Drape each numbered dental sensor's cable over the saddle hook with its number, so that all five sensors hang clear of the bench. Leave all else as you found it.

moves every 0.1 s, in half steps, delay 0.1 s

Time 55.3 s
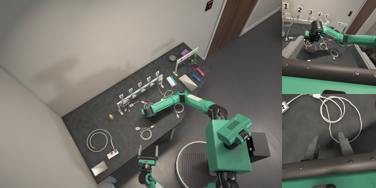C562 R491929432494591542599500516042e573902454 L495852333513507599596474489110e546911241

R501532516e505482518
R499548526e507474526
R499556528e507474526
R499554524e505476522
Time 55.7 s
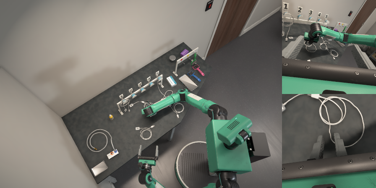C562 R491937436494591542599499516024e575897459 L495852333513507599596474489110e546911241

R501548518e501480516
R501536512e498486508
R502526506e498492504
R502518502
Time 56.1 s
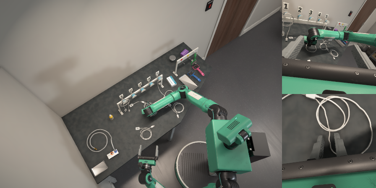C562 R490947440494591542599499515024e576894461 L495852333513507599596474489110e546911241

R502512500
R500506498
hold
hold
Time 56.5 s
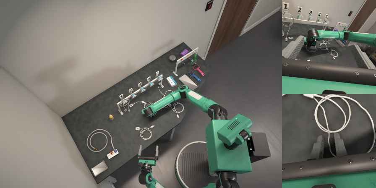C562 R490948440494591542599499515024e575894461 L495852333513506599596474489110e546911241

R502506498500500500496
hold
R502506498500500502496
R500506498498500502496
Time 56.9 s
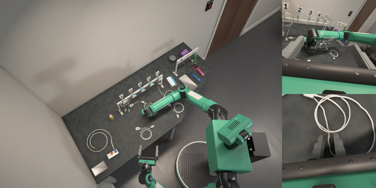C562 R491948440494590542599499515020e576894461 L495852333513506599596474489110e546911241

R500506498498500500496
hold
R498506498500500502496
hold
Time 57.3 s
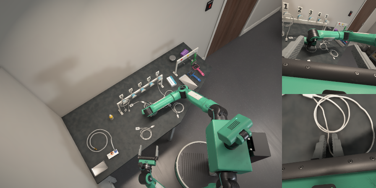C562 R490948440494591542599499515013e575894461 L495852333513506599596474489110e546911241

R500506498500498502497
hold
R498506498498500500497
hold
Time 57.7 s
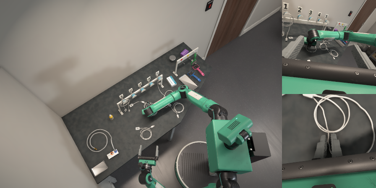C562 R491948440494591542599499515006e576894461 L495852333513506599596474489110e546911241

R496506498500500502497
R498506498
R502504496
R505492488
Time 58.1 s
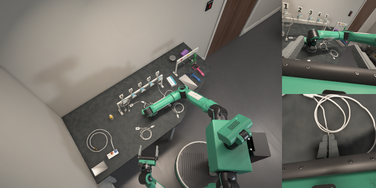C562 R490948440494590542599500515002e575894461 L495852333513507599596474489110e546911241

R513476477
R522462465e492480508
R528458456e489470511
R528452456500498500500e485464511
